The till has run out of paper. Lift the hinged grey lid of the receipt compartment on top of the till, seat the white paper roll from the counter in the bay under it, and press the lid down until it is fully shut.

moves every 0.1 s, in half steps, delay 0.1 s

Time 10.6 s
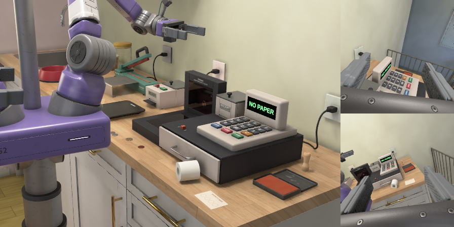C518 R435548452587507549547518414094e359498477 L523548618580507441441502419094e427496621

hold
L504504500499496502500
L511510500500492506500
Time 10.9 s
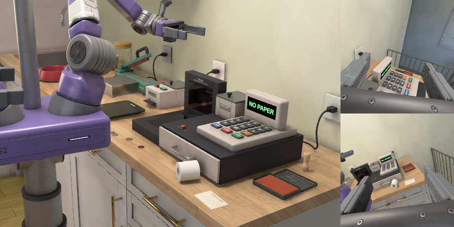C518 R435548452587507549547518414094e359498477 L523548618581507441441501419094e427496621

L511510500501492509500e493500497
Le467520513
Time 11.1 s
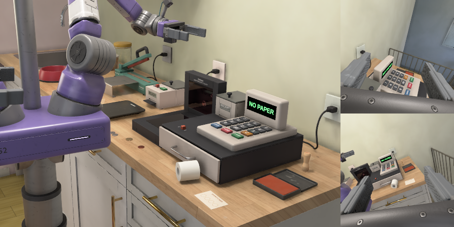C518 R435548452587507549547518414094e359498477 L524549618582509444444500417094e427496621

Le452538524
Le450546528
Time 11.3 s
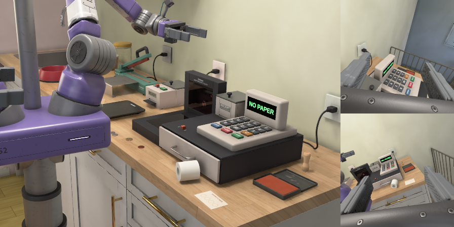C518 R435548452587507549547518414094e359498477 L525549618583511445445499417094e424497622

Le455548527
Le460548525
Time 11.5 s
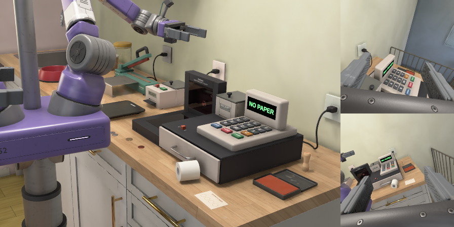C518 R434548452587507549547518414094e359498477 L525549618583510445445499417094e419502625

Le463548524
L500502500500498500460e468548522
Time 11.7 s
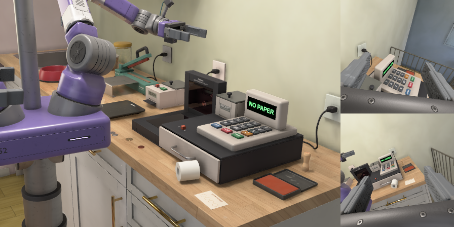C518 R435549452587507549547518414094e359498477 L525549618583510445444499417094e414507627

L510512502500490506460e481526510
L523524502500480515460e494504500
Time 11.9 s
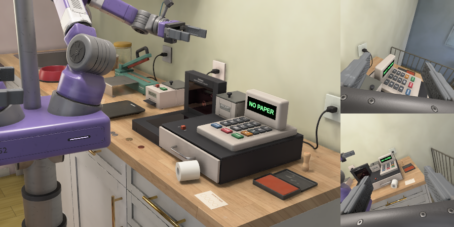C518 R434548452587507549547518414094e359498477 L525550618583511446446499416094e411513630

L532530502500474522500e503488493
L532534502499472523464e510482491
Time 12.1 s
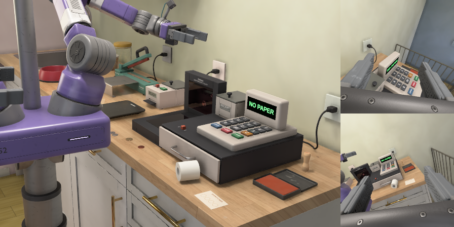C518 R434548452587507549547518414094e359498477 L528552618587516453453495412074e410513630

L531534503499470523500e513482494
L531532503499470523500e517488500
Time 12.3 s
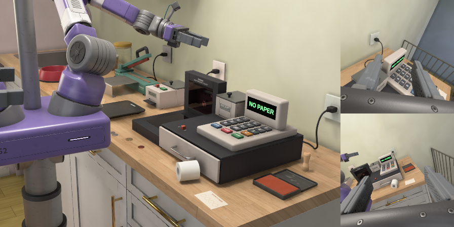C518 R435549452587507549547518414094e359498477 L531556619589524463463491407054e411512629

L531534503501470524500e520496508
L531536503501470524500
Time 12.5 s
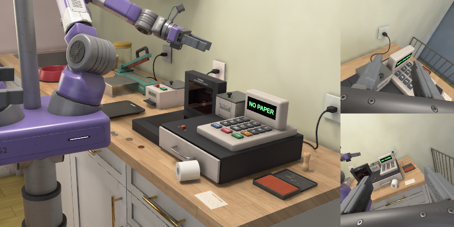C518 R434548452587507549547518414094e359498477 L535560619591532472475489404049e413510629

L527534502499470523500
L527534502499470523500
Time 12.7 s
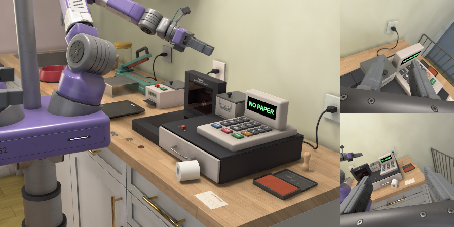C518 R435548452587507549547518414094e359498477 L538563619590540483487487402046e415511631

L526534504501472524500e547512527
L528534505501472524500e562496518
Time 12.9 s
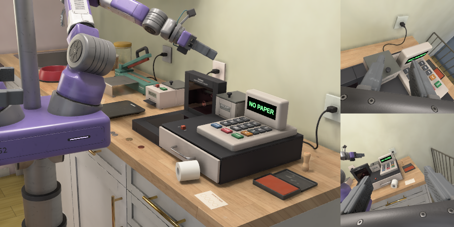C518 R434548452587507549547518414094e359498477 L541567619587548492498486401046e419514635

L529534503499470523500
L527534502499470523500
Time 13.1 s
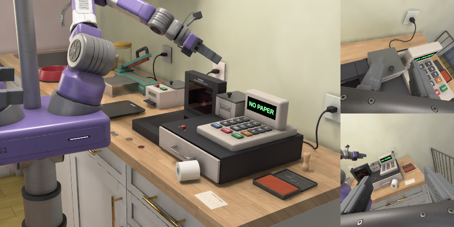C518 R434548452587507549547518414094e359498477 L544571620583556501510487401046e425514637

L525532503501470524500
L525532503501470524500
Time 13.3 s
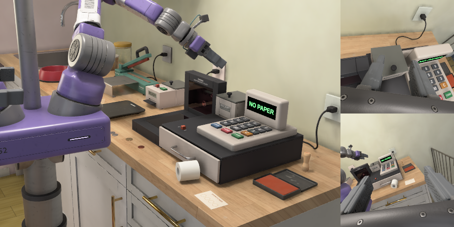C518 R435548452587507549547518414094e359498477 L547575620577563510522488403046e433512638

L525534501499470523500
L524534499499470523500
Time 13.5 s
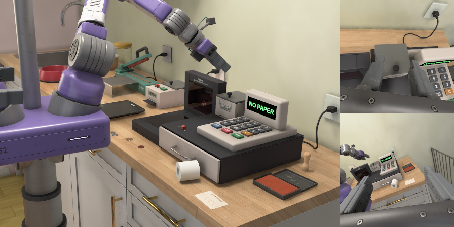C518 R434548452587507549547518414094e359498477 L550578620570569518534490406046e443508636

L522530500499472523500
L522528500500474522500
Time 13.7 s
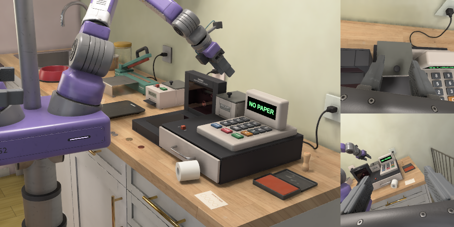C518 R435548452587507549547518414094e359498477 L552582620561575525545493411046e452505633

L517522500500480517500
L511514500500486511500
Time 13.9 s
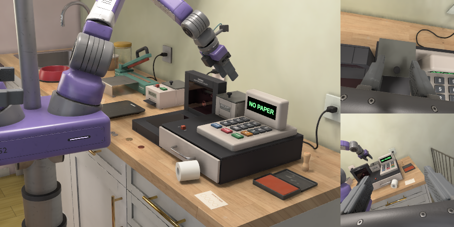C518 R435548452587507549547518414094e359498477 L555585620553579530553497415046e461502628

L504508500502492507500
L503504499500496504500
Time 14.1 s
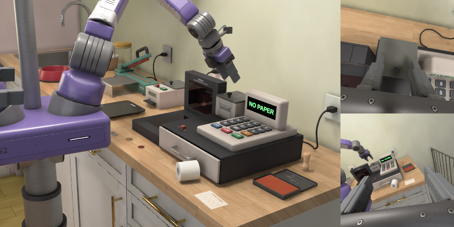C518 R435548452587507549547518414094e359498477 L555586620548581533557499418046e466501626

hold
hold
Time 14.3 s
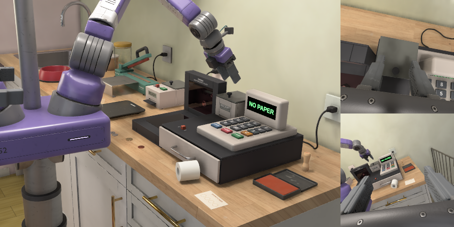C518 R434548452587507549547518414094e359498477 L556586620547582533558500418046e468501625

hold
L502520501500500500491
L503542499
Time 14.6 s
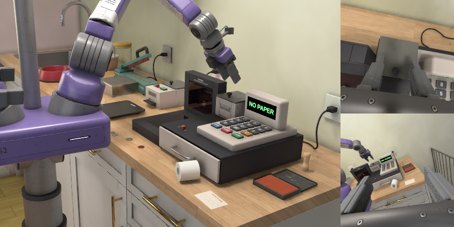C518 R435548452587507549547518414094e359498477 L556586620547582533558500418046e468501625

L503550497
L501546496
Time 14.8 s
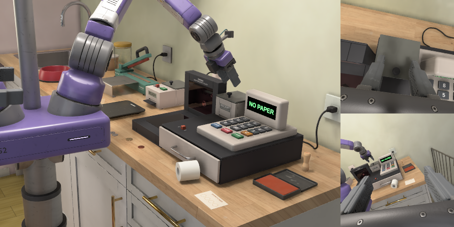C518 R434548452587507549547518414094e359498477 L556591620547582533558500418046e470503625

L501536498
L500524500
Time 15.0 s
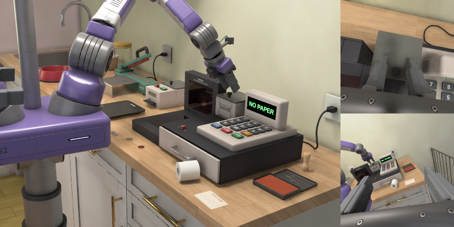C518 R435548452587507549547518414094e359498477 L556596620547582533558500418037e473505627

L500514500
hold
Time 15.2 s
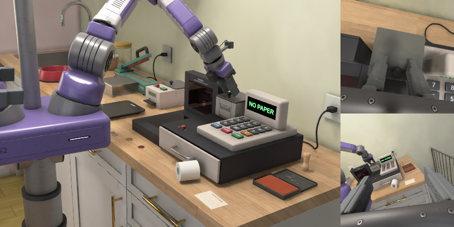C518 R434548452587507549547518414094e359498477 L556599620547582533558500418037e474507628

hold
L497498501500500500464
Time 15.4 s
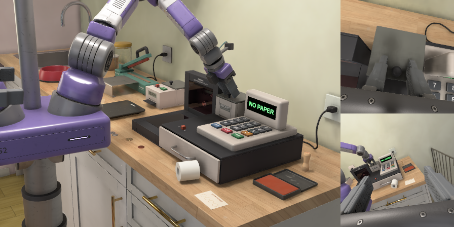C518 R435548452587507549547518414094e359498477 L556599620547582533558500418037e475507628

hold
L500500500
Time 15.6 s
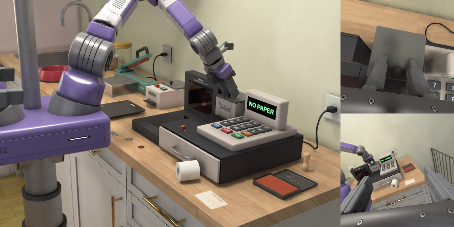C518 R435548452587507549547518414094e359498477 L556599620547582533558500418037e474507628

hold
hold
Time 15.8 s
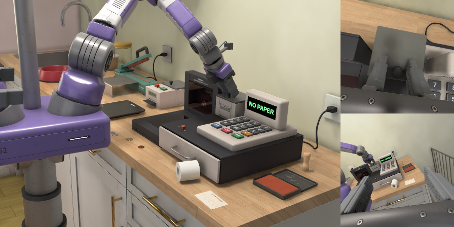C518 R434548452587507549547518414094e359498477 L556599620547582533558500418037e474507628

hold
hold
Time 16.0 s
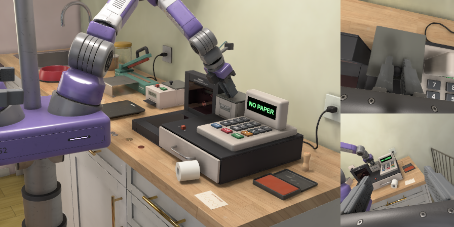C518 R435548452587507549547518414094e359498477 L556599620547582533558500418017e475507628

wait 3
L501492503
L503484503
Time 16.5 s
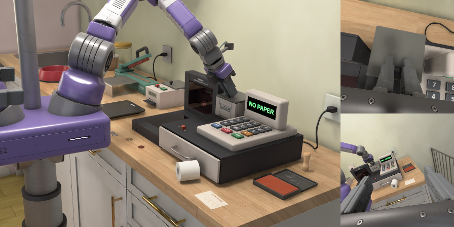C518 R435548452587507549547518414094e359498477 L556599620547582533558500418017e475507628

L506478507
L506478507
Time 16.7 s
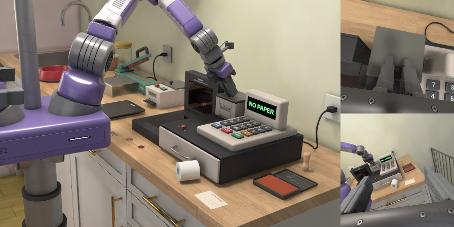C518 R435548452587507549547518414094e359498477 L557598620546582532558500418017e474506627

L510476508
L515470512499500502500e494494498
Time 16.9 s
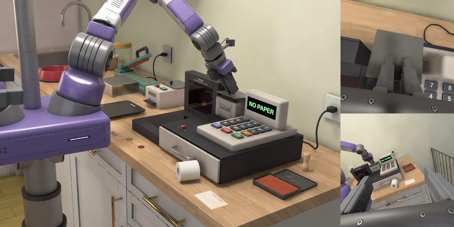C518 R435548452587507549547518414094e359498477 L557596620546582532558500418017e473505627

L524462520497500507500e497500501
L533458526493500512500e504510506
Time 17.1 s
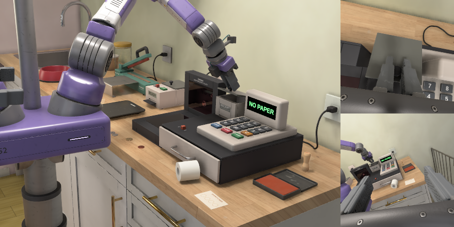C518 R435548452587507549547518414094e359498477 L558593621545583532558500418017e473505626

L543460532490500515500
L548468536486500518500
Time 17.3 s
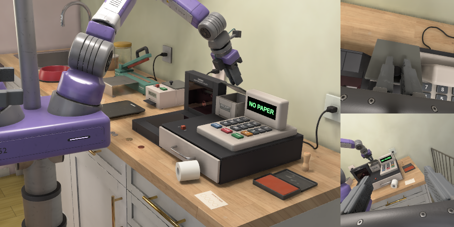C518 R434549452587507549547518414094e359498477 L561588623541586529557500418017e473506627

L551478539486500518500
L552488537486500518500
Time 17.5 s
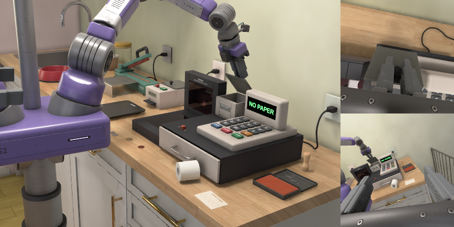C518 R434548452587507549547518414094e359498477 L566584626534591524557500418017e476509629

L543498532490500515500
L532502523494500510517
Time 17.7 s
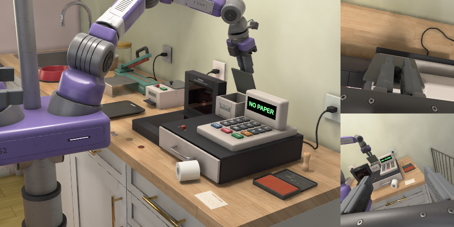C518 R434548452587507549547518414094e359498477 L571583630527594519557500418017e482515630

L516504513496500505500
hold
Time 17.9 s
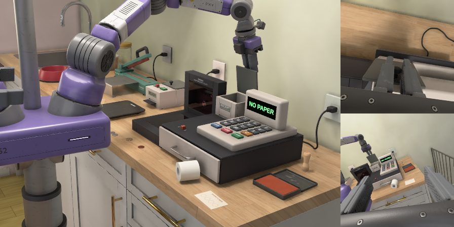C518 R435548452587507549547518414094e359498477 L575583632523596516557500418017e487519629

L501502503
hold
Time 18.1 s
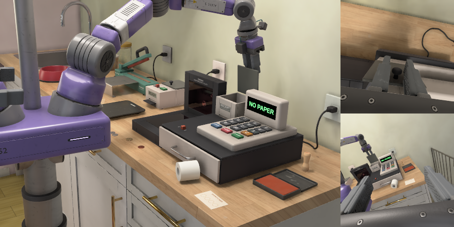C518 R435548452587507549547518414094e359498477 L575583633522596515557500418034e488521629

hold
hold
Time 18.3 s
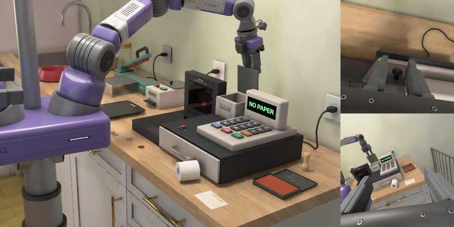C518 R434548452587507549547518414094e359498477 L575583633522596516557500418034e488521629

hold
hold
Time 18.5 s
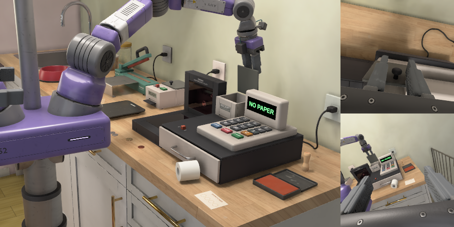C518 R435548452587507549547518414094e359498477 L575583633523596516557500418034e488520629

L495476496505500493500
L488454491509500488500
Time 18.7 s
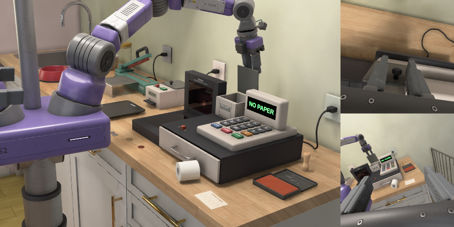C518 R435548452587507549547518414094e359498477 L575583633523596516557500418034e488520629

L482448485510500487500
L481456478508500490500
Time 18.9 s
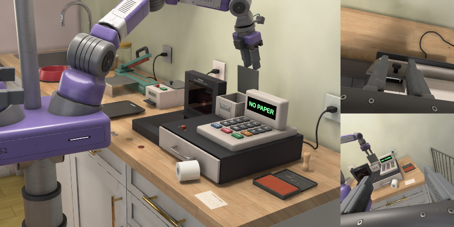C518 R435548452587507549547518414094e359498477 L574577632528594520557500418034e484516629

L474474466504502495500
L469494453500504500500
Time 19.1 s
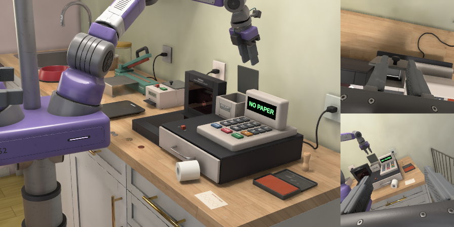C518 R434548452587507549547518414094e359498477 L572573629531592522557500418034e481511627

L461510440499506502500
L455520429499508504538
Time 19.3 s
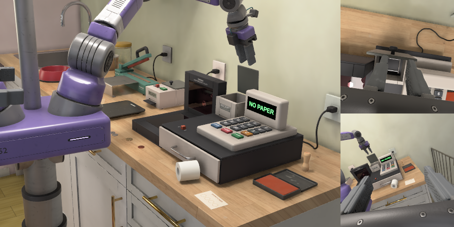C518 R435548452587507549547518414094e359498477 L568573624531592521556500417034e478508626

L450530420499508504500
L448538418497508503500
